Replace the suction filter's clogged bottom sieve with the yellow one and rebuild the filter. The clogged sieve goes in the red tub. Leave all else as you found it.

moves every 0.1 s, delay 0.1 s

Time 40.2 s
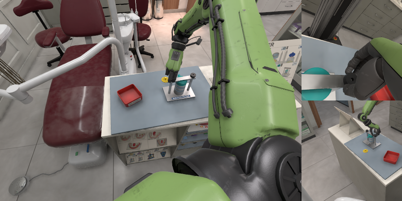C554 R530620373494600505467502406019t515530624i524563625m506565625r490543556e546528340

R498499499501518493500t500498500i500503500m500503500
R498498499502526493500t500497500i500504500m500504500
R499497499503531495500t501495500i500506500m500506500r500499502
R500497499503533497500m500504500r500499505
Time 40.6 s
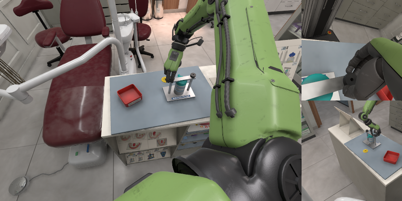C554 R530620373503600506446507416025t514527624i523566625m506568626r490543556e549525338

R500498500502534500500i500504500r500499505
R500500500501535502500r500499505
R499501500498536502500i501501501r500499505
R500500501494538503500r500498504
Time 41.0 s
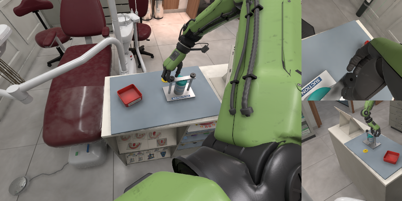C554 R530619373509599505409510460034t515523624i523571625m506572626r490542562e565521332

R500499502491540503500t500499500r500499503
R500500503488539504500
R501501503488536504500
R501502502490526503500
